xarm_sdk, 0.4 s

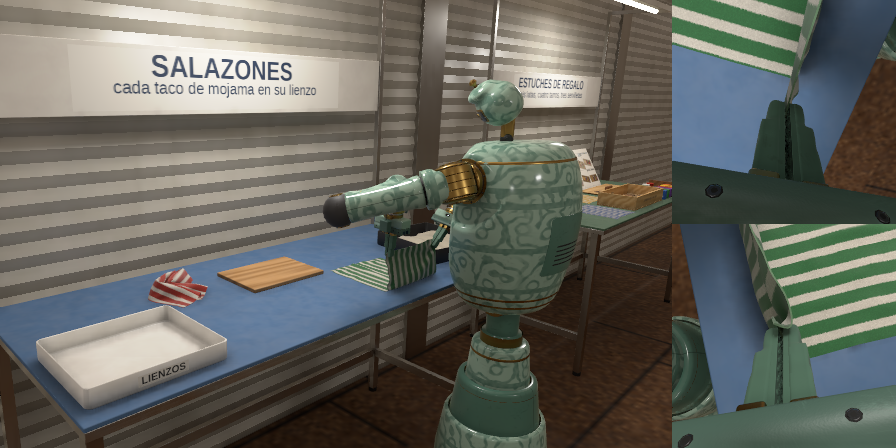R 334 -84 117, 14 61 -78, 99 -7 12, 2. L 329 160 132, 6 1 -100, -100 -3 -6, 2. Base. Camera -795 1474 643, 70 -67 -24, -69 -73 2
right.set_servo_cartesian([334.2, -84.4, 117.4, 171.2, -38.0, 91.7])
right.set_gripper_position(15)
left.set_servo_cartesian([329.3, 160.1, 131.9, -176.5, 0.3, -88.4])
left.set_gripper_position(15)
base.move(0.0, 0.0, 0.0)

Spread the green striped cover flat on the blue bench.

right.set_servo_cartesian([348.9, -87.2, 109.8, 183.2, -38.3, 75.1])
right.set_gripper_position(3)
left.set_servo_cartesian([350.0, 159.1, 125.0, -181.7, 0.6, -88.5])
left.set_gripper_position(0)
base.move(0.0, 0.2, 0.0)
